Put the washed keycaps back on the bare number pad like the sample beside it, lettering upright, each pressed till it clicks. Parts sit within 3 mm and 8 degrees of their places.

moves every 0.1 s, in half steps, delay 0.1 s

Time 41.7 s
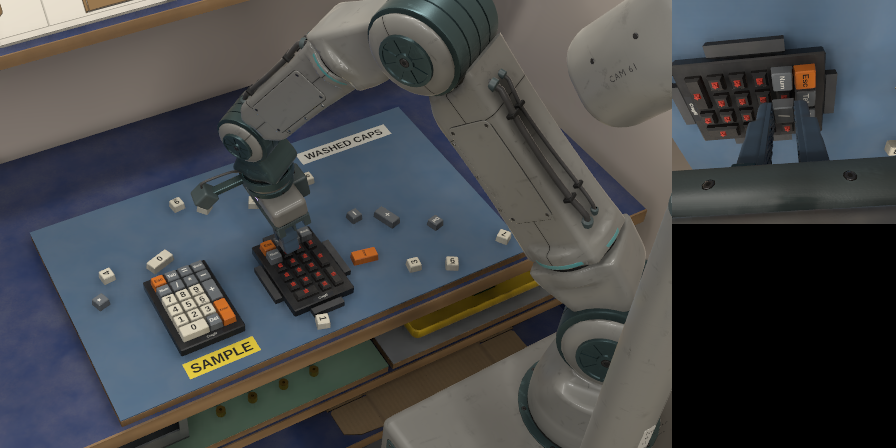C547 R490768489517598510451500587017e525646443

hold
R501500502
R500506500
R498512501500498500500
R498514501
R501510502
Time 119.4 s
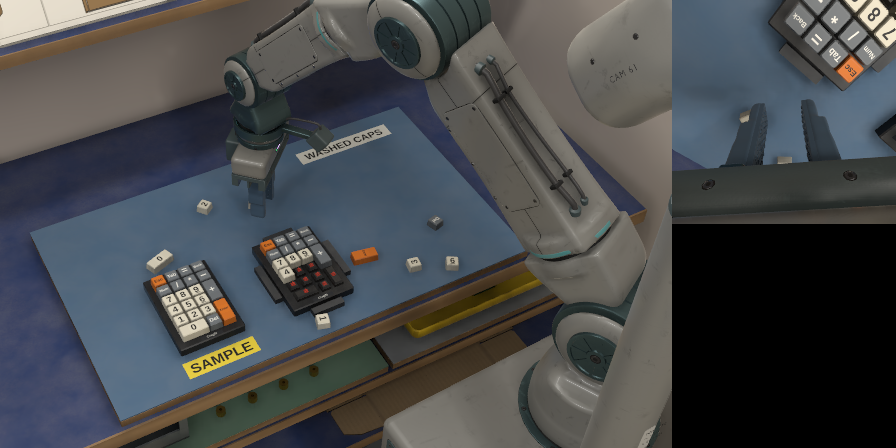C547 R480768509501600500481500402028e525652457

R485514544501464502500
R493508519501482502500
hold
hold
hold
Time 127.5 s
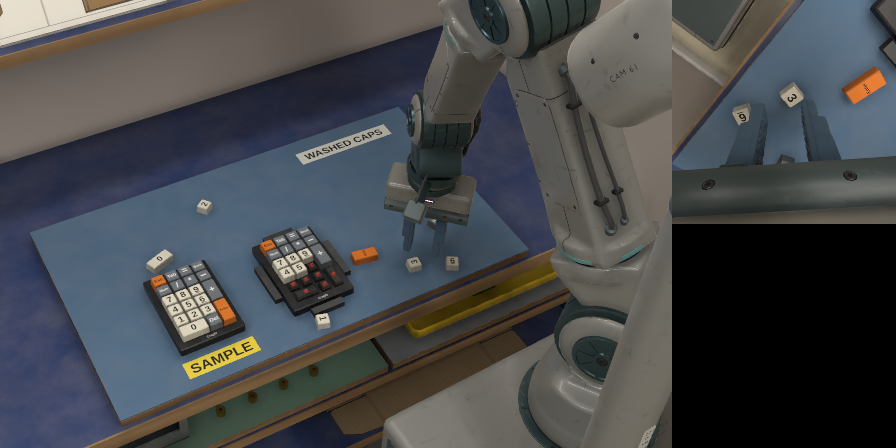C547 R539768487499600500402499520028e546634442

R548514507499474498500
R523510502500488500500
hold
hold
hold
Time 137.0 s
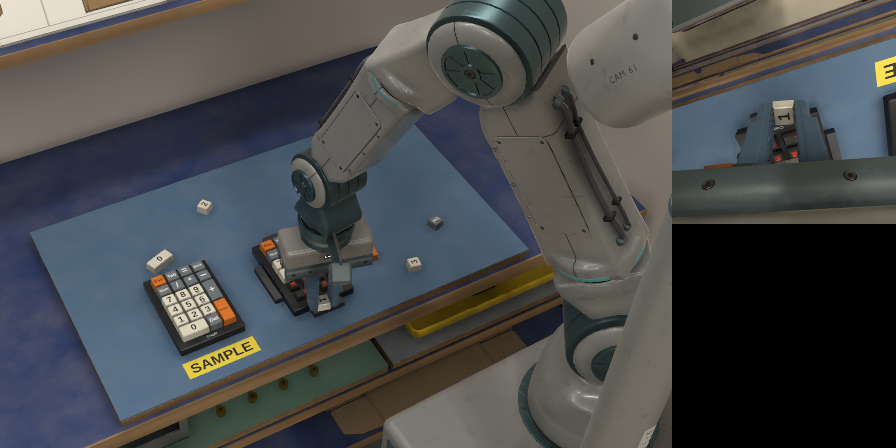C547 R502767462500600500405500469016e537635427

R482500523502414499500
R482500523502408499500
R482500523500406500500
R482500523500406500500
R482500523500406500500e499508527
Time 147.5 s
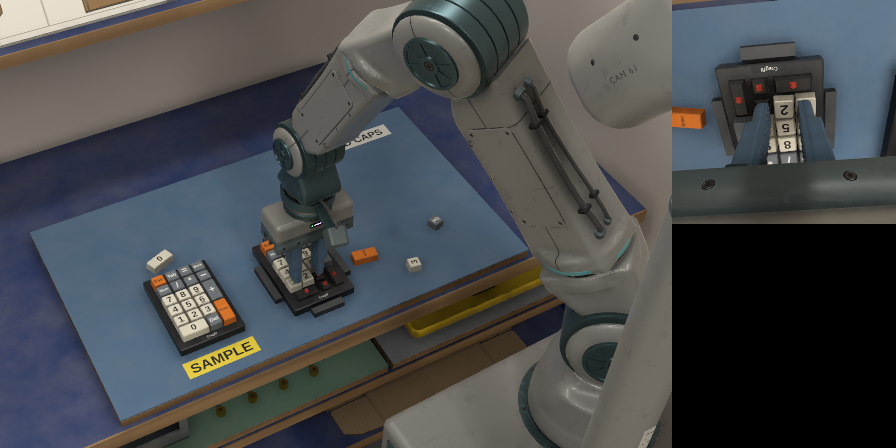C547 R497770476500600500413500451008e530641436

hold
hold
hold
R500508500
R500518500
R500528500
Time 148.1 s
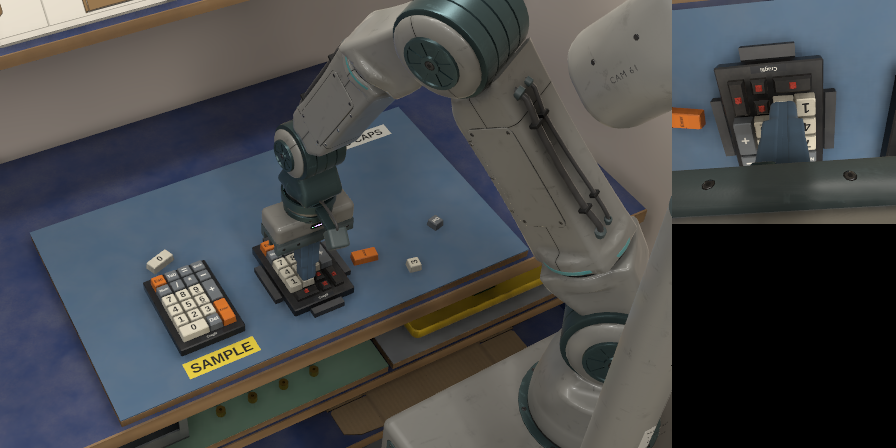C547 R496771476499600500413499451000e530640436

R500530500
R500532500
R500532500500500497500
hold
hold
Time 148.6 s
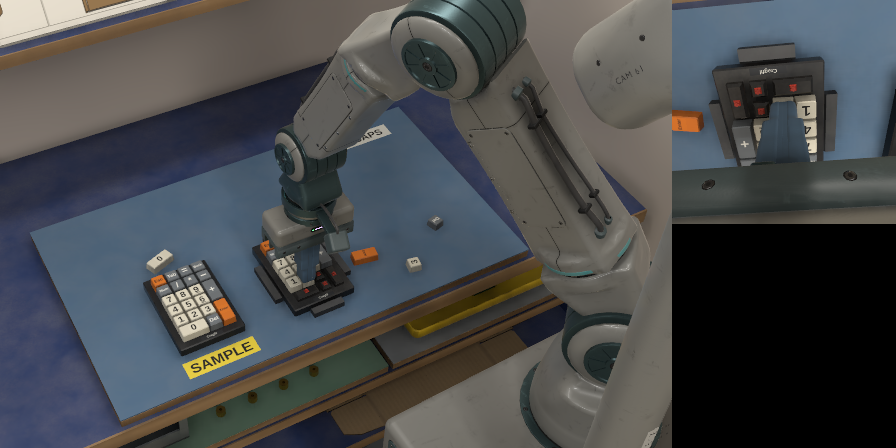C547 R496772476499600501413500451000e529641436

R500506500
R501484502
R514476504
R530476508500504500528
R557488518500508500500
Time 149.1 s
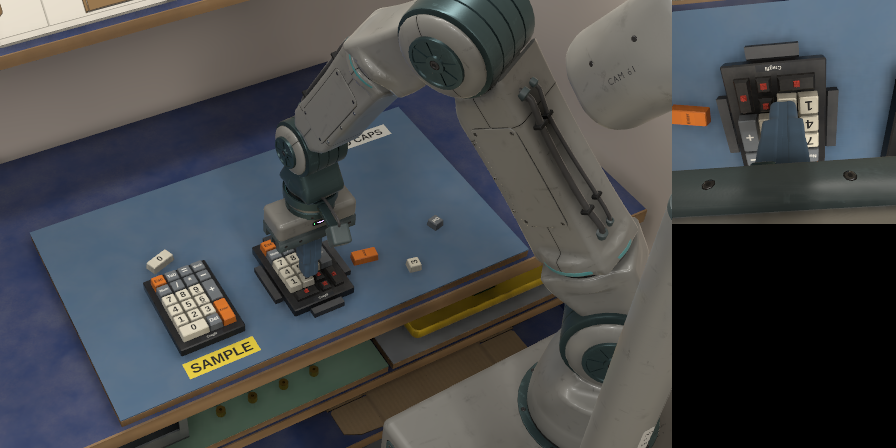C547 R498768477500600500413500451000e531640435

R580496527500512500500
R600500529500514500500
R604500530500516500500
R601506530500514500500
R594512528500514500500
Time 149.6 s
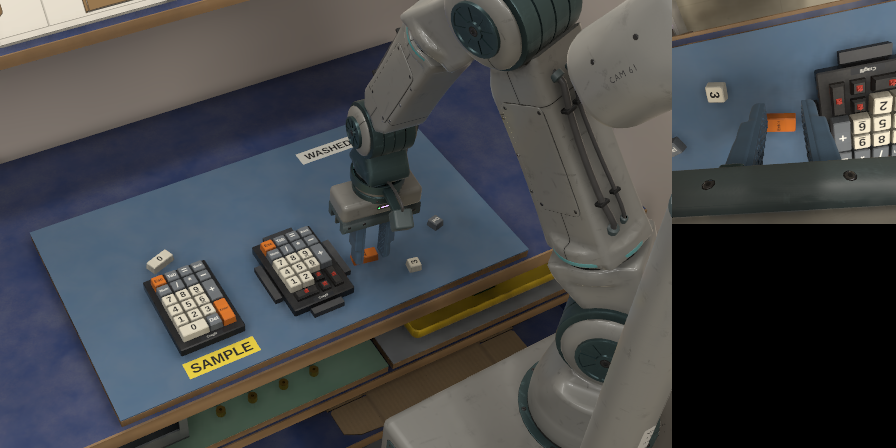C547 R521768484500600500408500462028e541635439

R570516522500510500500
R543514514500506500500
R519510505
hold
hold
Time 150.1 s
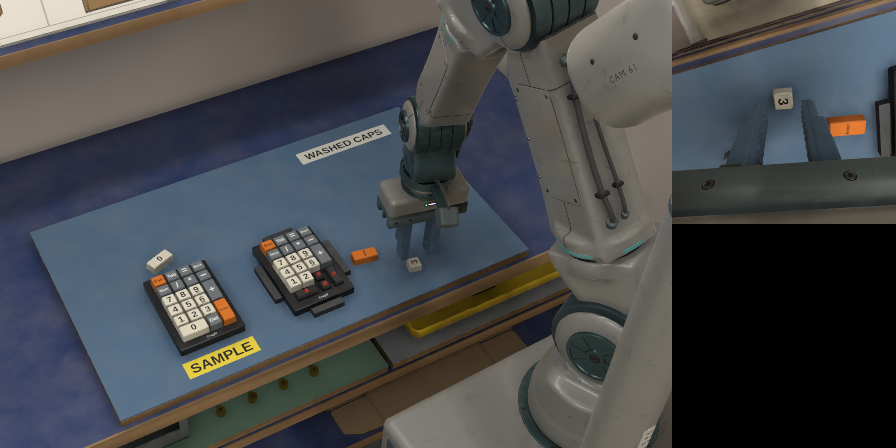C547 R534771487499600500405499468028e547635446

hold
R500516500
R502530499
R502532499
R500522500
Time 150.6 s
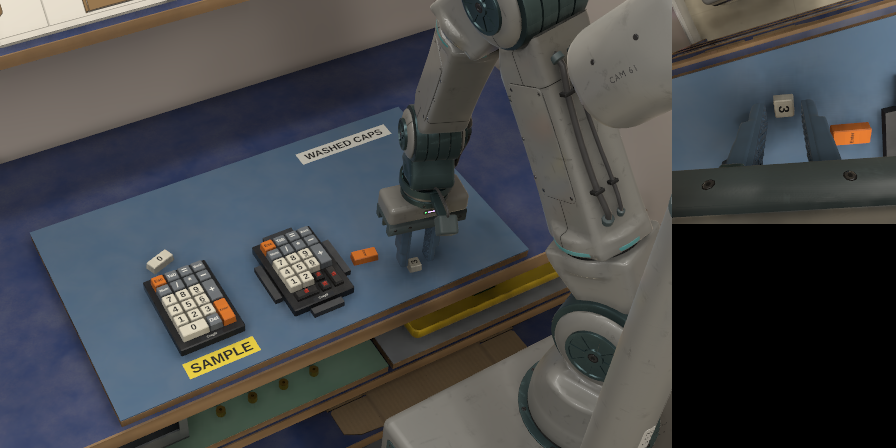C547 R534775487500600500405500468028e545636448

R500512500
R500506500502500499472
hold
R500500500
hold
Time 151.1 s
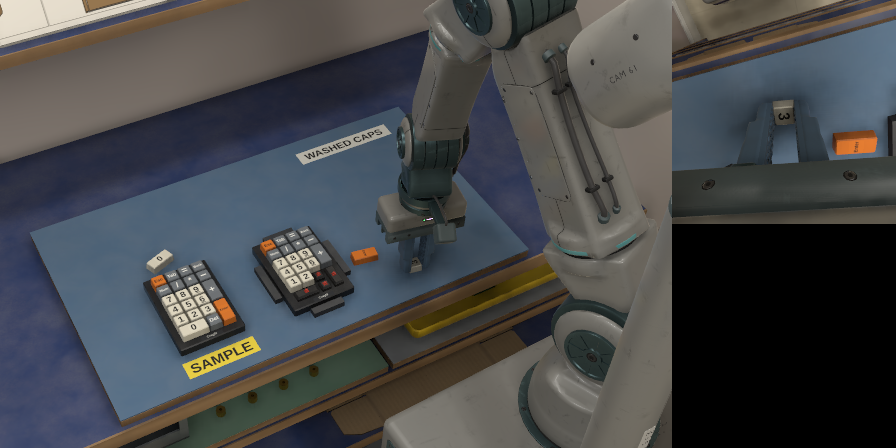C547 R534777487500600501405500468016e543638451

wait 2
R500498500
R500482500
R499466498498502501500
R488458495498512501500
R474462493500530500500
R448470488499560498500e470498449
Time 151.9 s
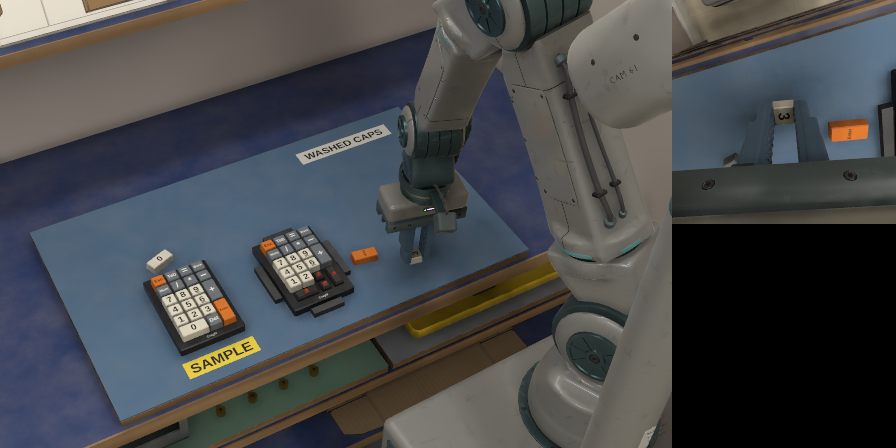C547 R533771487499600500404499471016e546635446

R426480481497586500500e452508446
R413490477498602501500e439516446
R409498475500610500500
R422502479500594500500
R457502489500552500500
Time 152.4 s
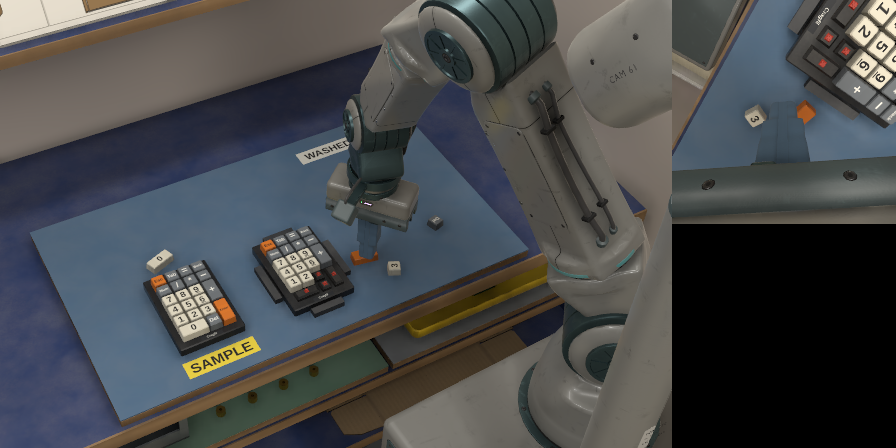C547 R515766482500600500411500545000e533638432

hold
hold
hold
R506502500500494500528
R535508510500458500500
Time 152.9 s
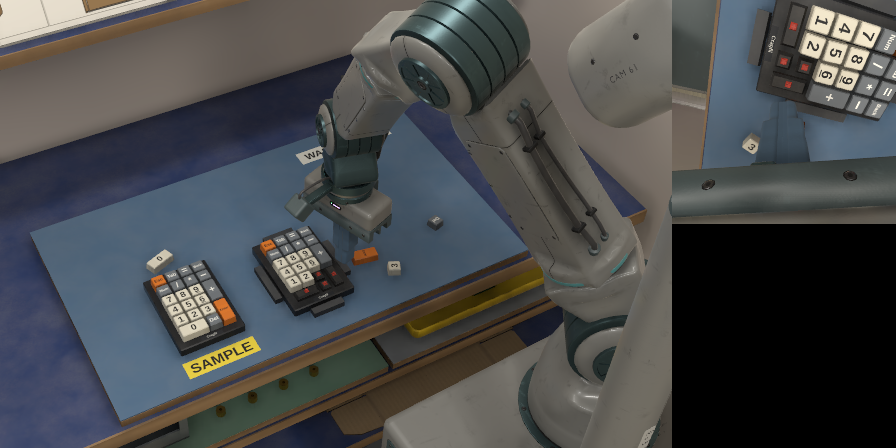C547 R509767481501600500423501564000e529640429

R565516519500418500500
R585518523500400500500
R580516521500402500500
R550508513500436500500
hold
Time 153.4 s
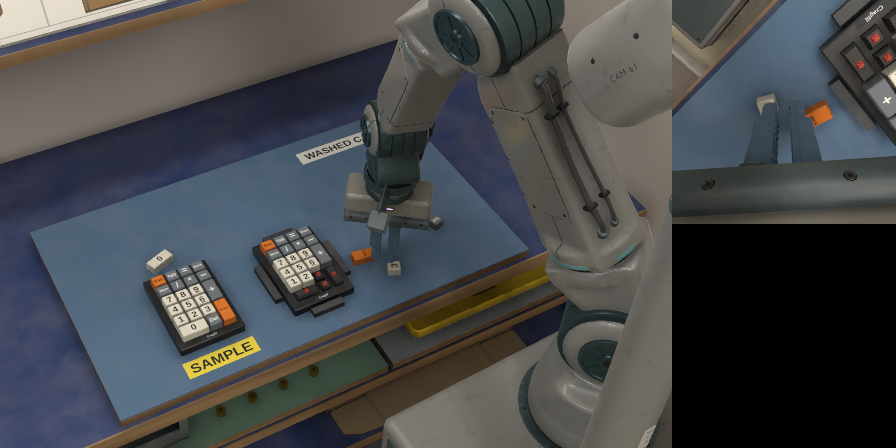C547 R525770485500600500400500505025e539637440

R502500499
hold
hold
hold
hold
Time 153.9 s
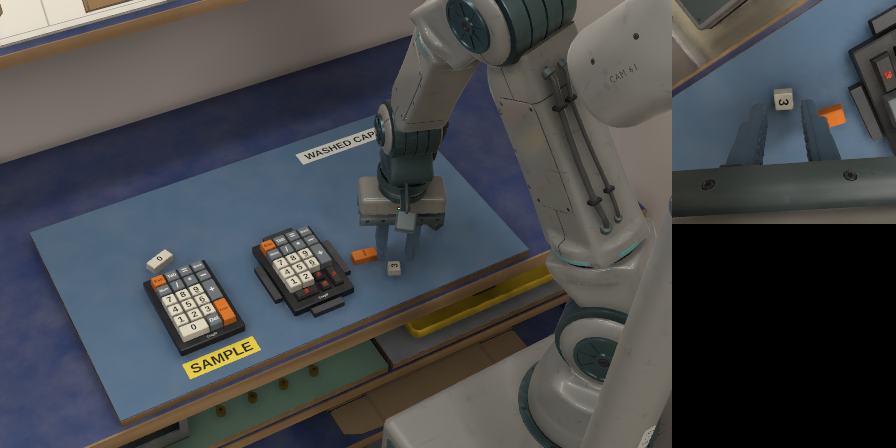C547 R527770485500600500400500494028e541636442

R500516500
R502532499
R502534499
R500524500
R500514500
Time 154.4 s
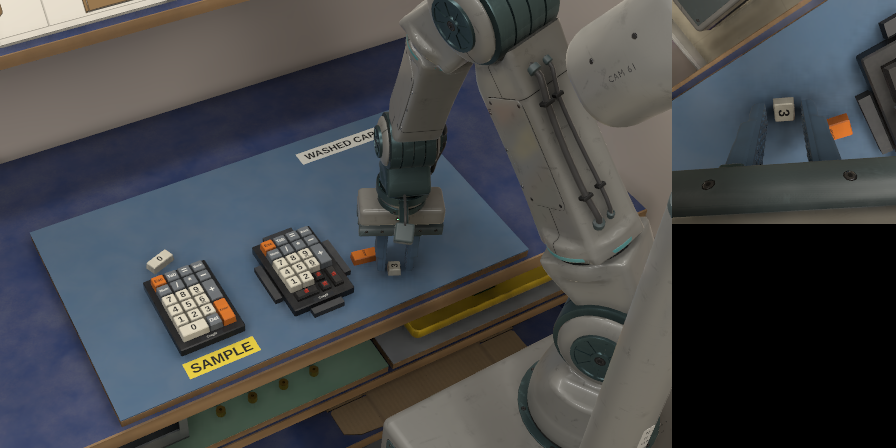C547 R527776485500600500400500494028e538639446

hold
hold
R500500500501500502472
hold
hold
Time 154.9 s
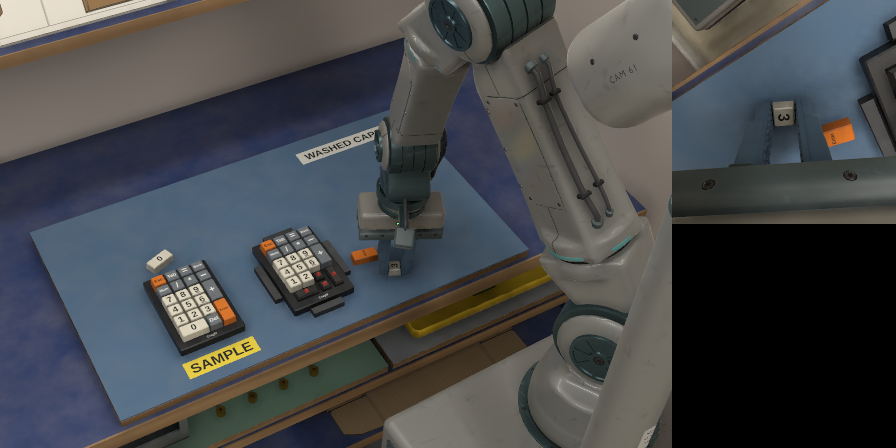C547 R527777485500600500400500494017e538639447

hold
R500496500
R500482500
R499464498
R492456496500510500500
R479460494500524500500
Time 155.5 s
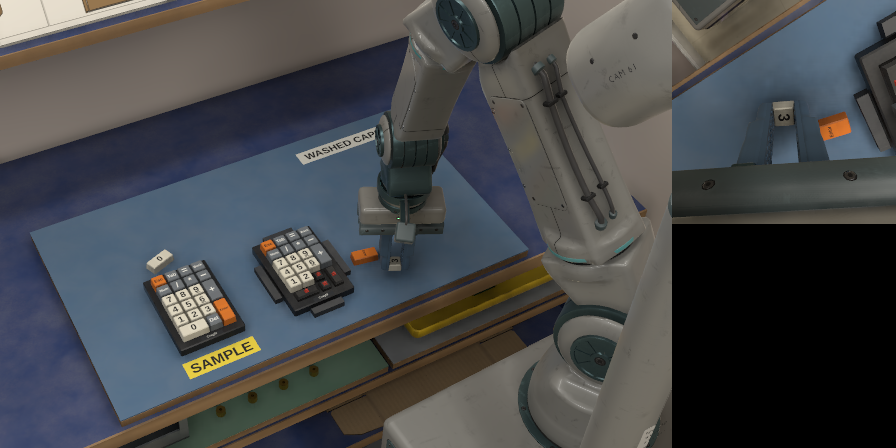C547 R527774485500600500400500494017e540637444

R458470491499548498500
R442480486499570498500
R431490483500584500500e450516450
R428498479500588503500e445522450
R428502479500588503500e446526454
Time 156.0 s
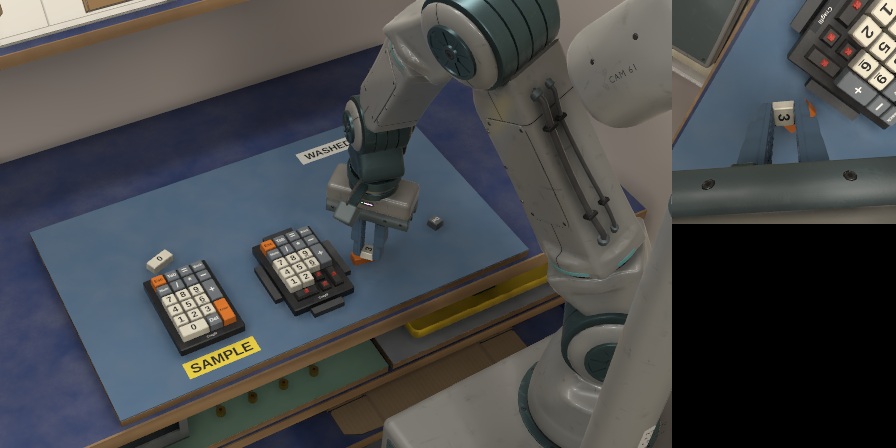C547 R516766482501600500409501541017e534637433

R433504483498580501500
R451508489500560500500
R471512493500538500500
R487510497500518500500
hold
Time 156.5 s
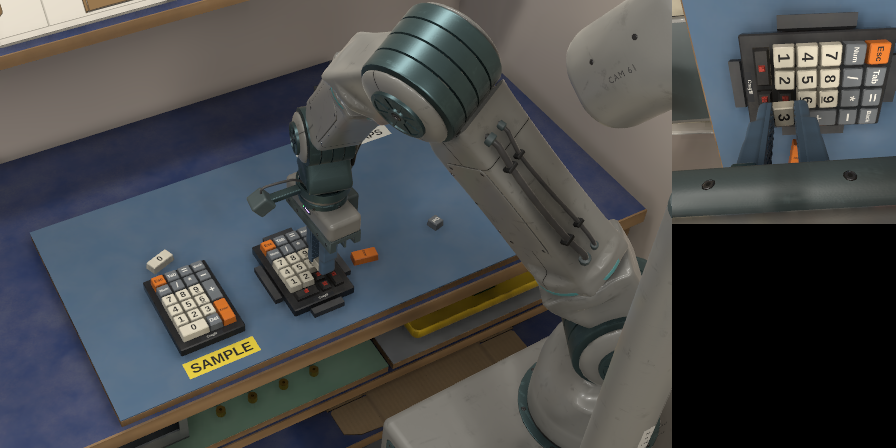C547 R501768478501600500449500586017e523644423

R500500500
hold
hold
R500506500
R500514500
R501516502
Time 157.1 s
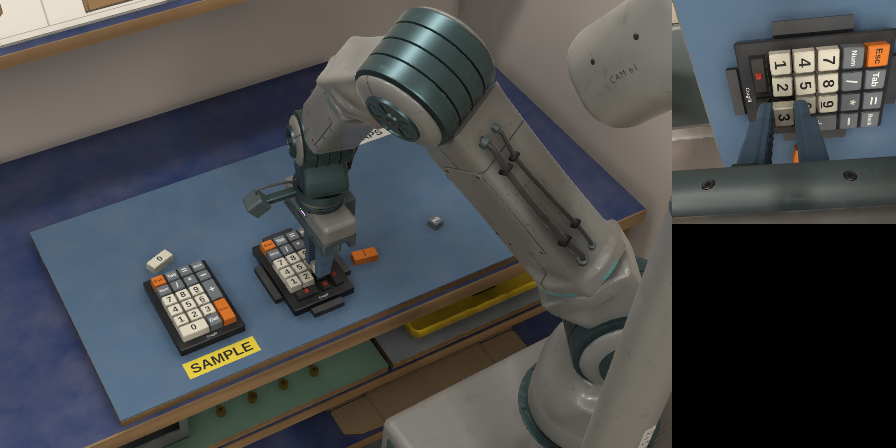C547 R501769478501600500451500587017e522644424

R501512502
R500506500500500503500
R500502500498500501510
R500500500500500500505
R498502501
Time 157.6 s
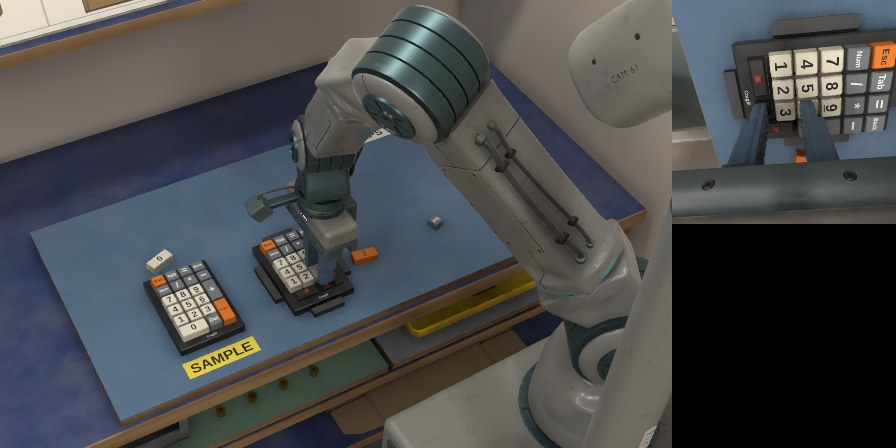C547 R501771479500600500451500587027e521645425

hold
hold
R500494500
R500488500
R500490500
R502494499500500500478
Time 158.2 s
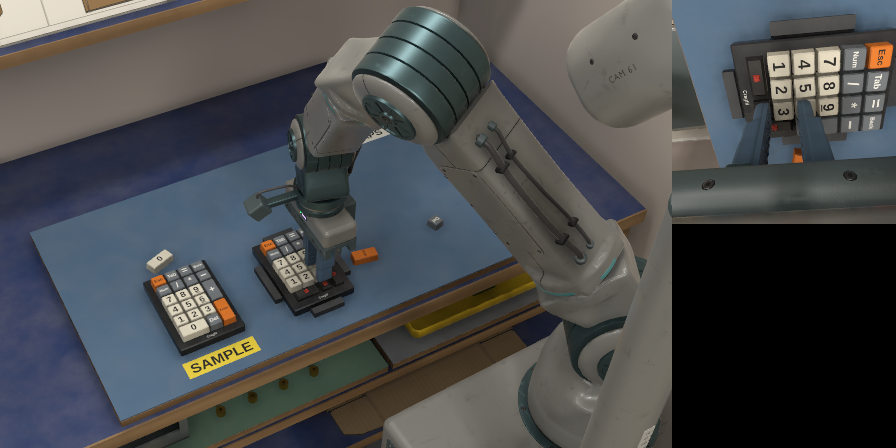C547 R501770479500600500451500587022e521645424

hold
hold
hold
R501502502
R501510502
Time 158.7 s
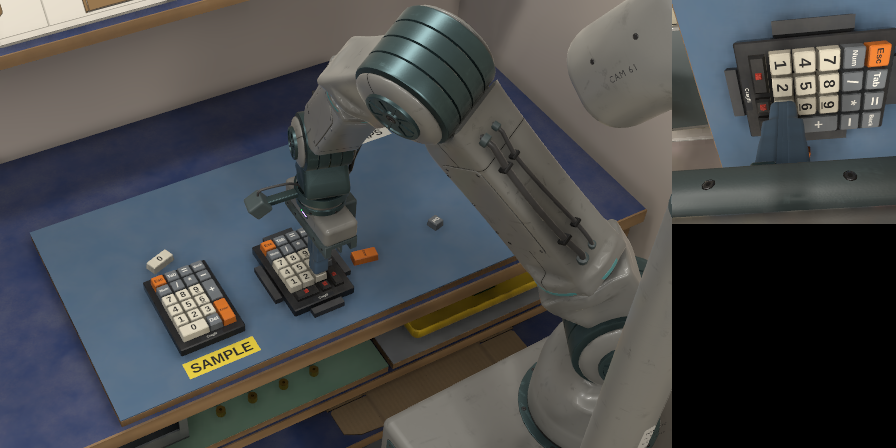C547 R501770478500600500451500587000e522644424

R500518500
R500526500
R500530500
R500530500
hold
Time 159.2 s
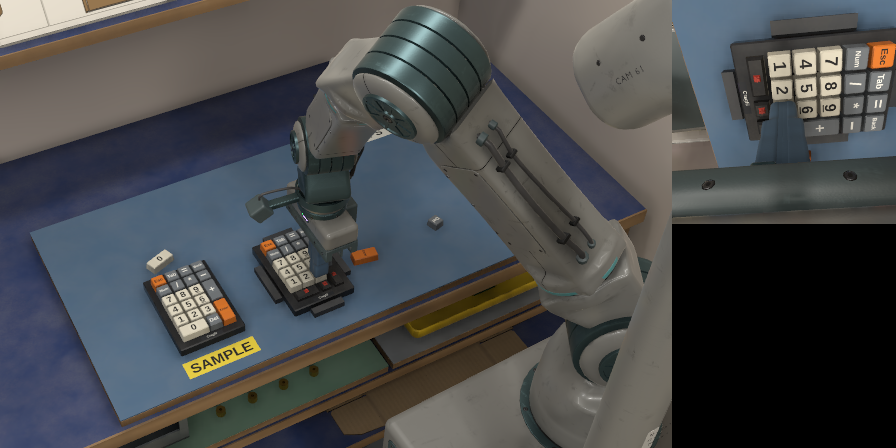C547 R501771479499600501451499587000e521645426

hold
R500506500
R504486505499500498500
R531482524500510500500
R561488545500520500528
R576502559500524500500
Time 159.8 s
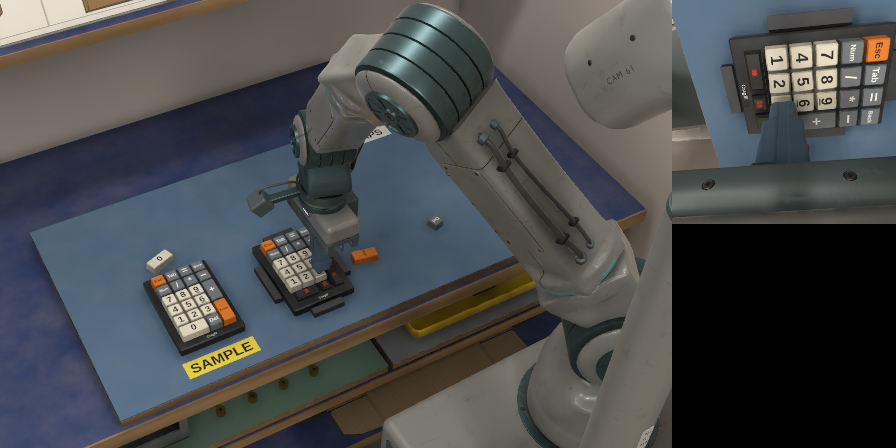C547 R503769480500600500453500588000e523644426

R572510557500522500500
R547508534500514500500
R517504511500506500500
hold
hold
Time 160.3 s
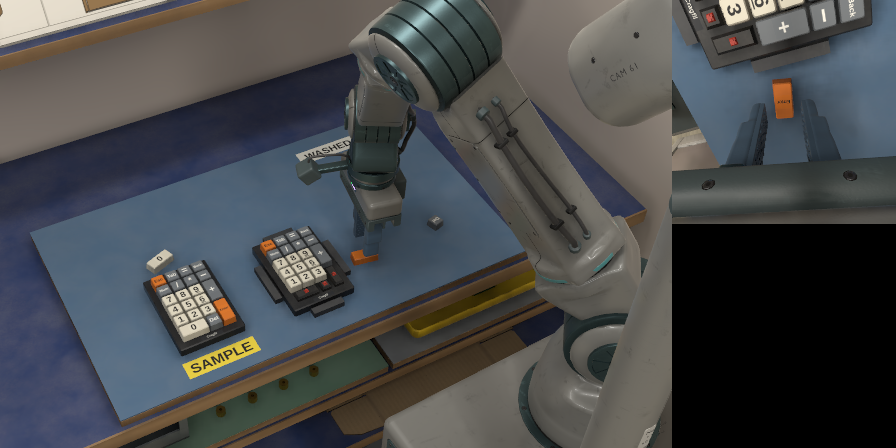C547 R517771491500600500467500595028e525644435

hold
hold
R500516500e487512506
R500532500
R500534500
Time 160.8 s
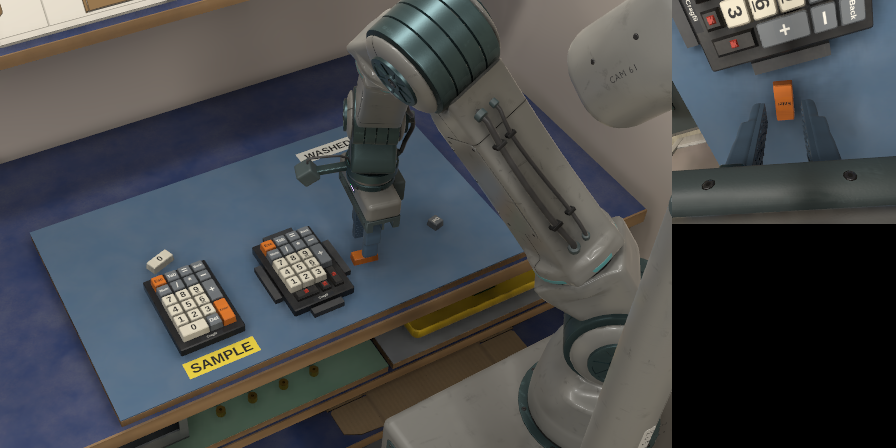C547 R517772491500600500467500594028e523645435

R501524502
R501512502
R500506500
hold
R502500499500500500472
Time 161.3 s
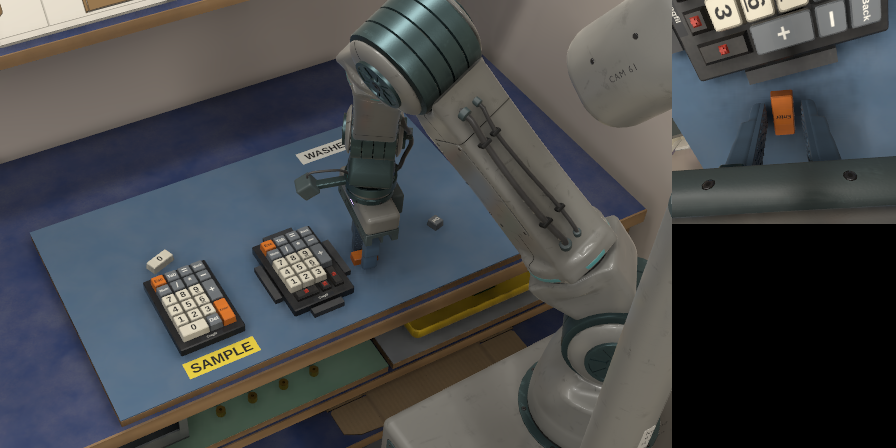C547 R517777491500600500467500594028e521648438

hold
hold
hold
R500498500
R500482500
R500464500500498500500
